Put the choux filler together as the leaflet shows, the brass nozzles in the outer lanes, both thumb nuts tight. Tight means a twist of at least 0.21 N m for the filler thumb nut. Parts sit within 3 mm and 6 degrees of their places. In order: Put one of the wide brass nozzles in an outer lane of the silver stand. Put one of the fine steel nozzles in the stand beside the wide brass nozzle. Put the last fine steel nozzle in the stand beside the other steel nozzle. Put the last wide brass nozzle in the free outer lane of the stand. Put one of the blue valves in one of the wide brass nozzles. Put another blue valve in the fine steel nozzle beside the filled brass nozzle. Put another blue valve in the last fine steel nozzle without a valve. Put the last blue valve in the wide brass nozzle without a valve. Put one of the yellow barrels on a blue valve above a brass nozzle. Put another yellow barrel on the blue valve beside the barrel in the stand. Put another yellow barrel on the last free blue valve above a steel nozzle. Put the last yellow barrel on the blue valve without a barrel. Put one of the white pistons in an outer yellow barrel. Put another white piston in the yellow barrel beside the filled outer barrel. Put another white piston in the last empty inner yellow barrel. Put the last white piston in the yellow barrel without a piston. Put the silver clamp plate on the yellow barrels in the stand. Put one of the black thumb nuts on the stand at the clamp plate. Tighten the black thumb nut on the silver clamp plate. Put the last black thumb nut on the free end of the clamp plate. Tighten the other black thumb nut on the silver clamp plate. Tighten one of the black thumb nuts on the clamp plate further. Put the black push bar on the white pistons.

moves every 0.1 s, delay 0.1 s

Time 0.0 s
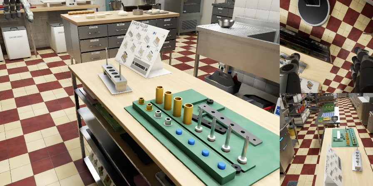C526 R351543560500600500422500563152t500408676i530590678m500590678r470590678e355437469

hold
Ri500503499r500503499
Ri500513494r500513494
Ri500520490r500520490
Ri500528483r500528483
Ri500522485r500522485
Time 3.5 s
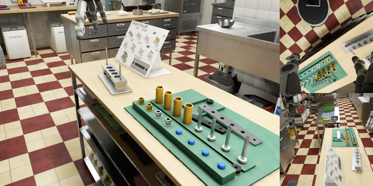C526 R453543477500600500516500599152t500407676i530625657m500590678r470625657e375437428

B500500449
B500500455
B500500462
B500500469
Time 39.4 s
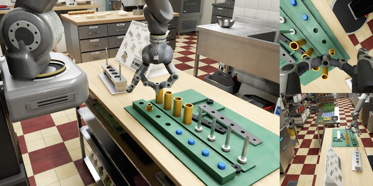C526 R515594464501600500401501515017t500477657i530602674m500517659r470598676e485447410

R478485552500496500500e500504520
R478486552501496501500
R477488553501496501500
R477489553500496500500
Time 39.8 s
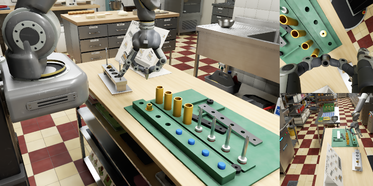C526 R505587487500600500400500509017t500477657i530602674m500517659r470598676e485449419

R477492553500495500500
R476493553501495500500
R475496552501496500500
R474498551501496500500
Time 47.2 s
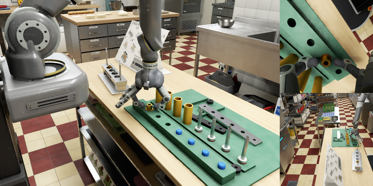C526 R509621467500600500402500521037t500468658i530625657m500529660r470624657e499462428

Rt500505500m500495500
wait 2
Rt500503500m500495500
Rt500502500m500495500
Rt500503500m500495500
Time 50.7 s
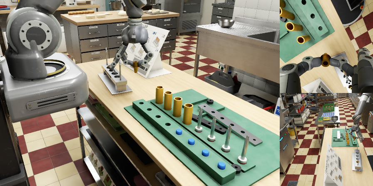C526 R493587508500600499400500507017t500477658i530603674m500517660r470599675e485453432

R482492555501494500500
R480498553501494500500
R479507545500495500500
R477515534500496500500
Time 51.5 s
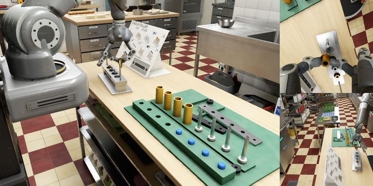C526 R473597540500600499400500492017t500477658i530603674m500517660r470599675e483470459

R492522498501499500500e501509508
R498515499e501506504
R499507499e501503502
Re501501500
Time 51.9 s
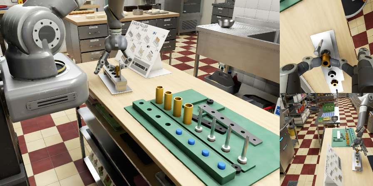C526 R470606540500600499400500491017t500477658i530603674m500517660r470599675e483475464

hold
hold
hold
hold
R501504499
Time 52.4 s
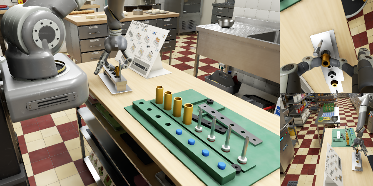C526 R470606540500600500400500491017t500477658i530603674m500517660r470599675e483475464

R501510499
R500514499
R500515500
R500514500
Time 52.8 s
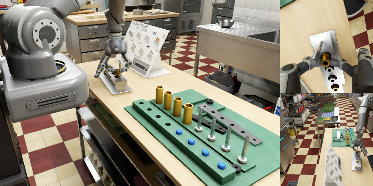C526 R470610540500600499400500491017t500477658i530603674m500517660r470599675e484477465

R500511500
R500506500
hold
hold
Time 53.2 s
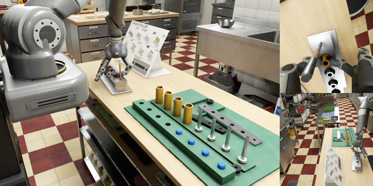C526 R470615540500600500400500491017t500477658i530603674m500517660r470599675e484480467

hold
Rt500505498i500504498m500491496
R500500500500501500500t500502499i500502499m500497498
Rt500499500i500499500m500501500
R500498499500499500500t500498500i500498501m500502500
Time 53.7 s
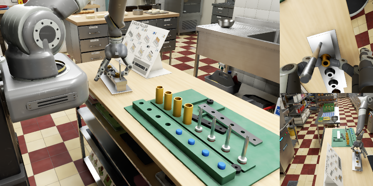C526 R470615540500600500400500492018t500477658i530605672m500518660r470599675e484480467

R500493499t500496500m500503500
R500487500t500495500m500504499
R501477500t500492500i500511493m500510499r500512492
R501467499500501500500t500495500i500514491m500509500r500519488
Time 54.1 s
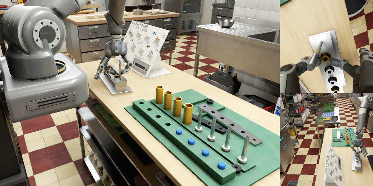C526 R470610540500600500400500491026t500473658i530603673m500521660r470599675e484478466

R504458495i500515489r500519487
R508453491500501500500i500511491r500513490
R513456483500502500500i500509492
R517464473499502500500i500509492r500505496
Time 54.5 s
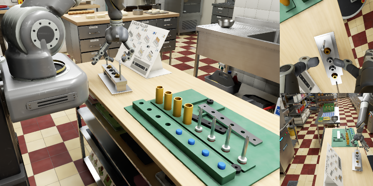C526 R472591537500600501400500493037t500469658i530617664m500529660r470617663e482467457

R521476462499502500500i500508493
R525486453499503500500i500508493r500505496
R527495448499504501500i500505496r500505496
R527501447499504501500i500502498
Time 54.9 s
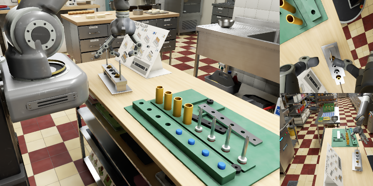C526 R482582519501600500400501497038t500468658i530624658m500529660r470622660e482455441

R527505447499504500500
R527508446499504500500
R527510446500505500500e503491469
R527511447500505500500e503493471
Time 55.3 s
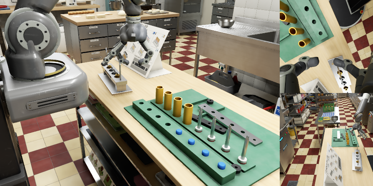C526 R494585495500600500400500503038t500468658i530625657m500529660r470624657e482448425

R528512448499504500500
R528513448499504500500
R528513448499504500500
R529514448500504500500
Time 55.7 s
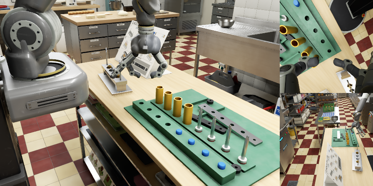C526 R507590471500600500400500510038t500468658i530625657m500529660r470624657e483446413

R529515449500505500500
R529515450499504500500
R530516451499503499500
R530519452500504499500
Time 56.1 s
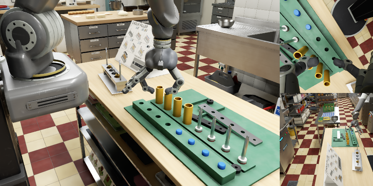C526 R520597448500600500401500516038t500468658i530625657m500529660r470624657e487447402

R528521455
R526522459499502500500
R520524470499502499500
R513525481500502499500
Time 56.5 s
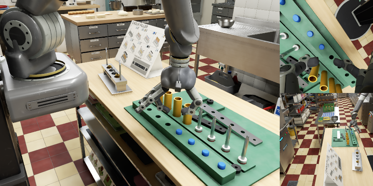C526 R532607429499600500402499520038t500468658i530625657m500529660r470624657e494453393

R506520491
R501514498
R500507500499500499500
hold
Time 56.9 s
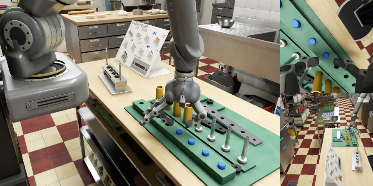C526 R534615425500600501402500521038t500468658i530625657m500529660r470624657e501459392

hold
hold
R500503500t500501500m500499500
R500507500
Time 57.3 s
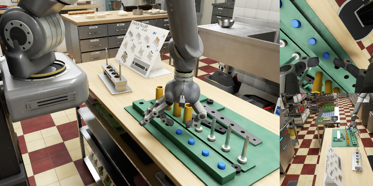C526 R534615425500600500402500521038t500468658i530625657m500529660r470624657e501459393

R500512501
R500514501
R500512500
R499508500
